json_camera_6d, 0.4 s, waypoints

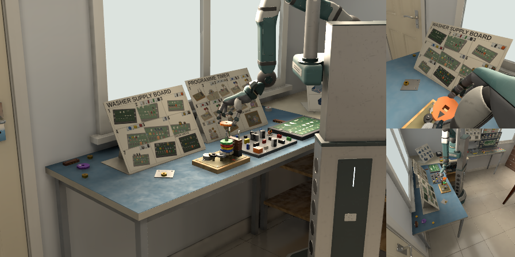R 135 -27 2272, -27 94 -19, -86 -15 49, 30, tips 15 16 124, 15 77 126, 6 45 63. Base. Camera 1625, -1 -95 -31
{"arm": {"position": [0.135, -0.027, 2.272], "rotation": [-0.432, -0.296, -0.852, -0.861, -0.145, 0.488], "gripper": 0.030, "thumb": [0.015, 0.016, 0.124], "index": [0.015, 0.077, 0.126], "middle": [0.006, 0.045, 0.063]}, "base": [0.000, 0.000, 0.000]}

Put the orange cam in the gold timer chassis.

{"arm": {"position": [0.136, -0.015, 2.283], "rotation": [-0.433, -0.284, -0.856, -0.860, -0.153, 0.486], "gripper": 0.015, "thumb": [0.016, 0.026, 0.123], "index": [0.016, 0.067, 0.125], "middle": [0.006, 0.045, 0.063]}, "base": [0.000, 0.000, 0.000]}
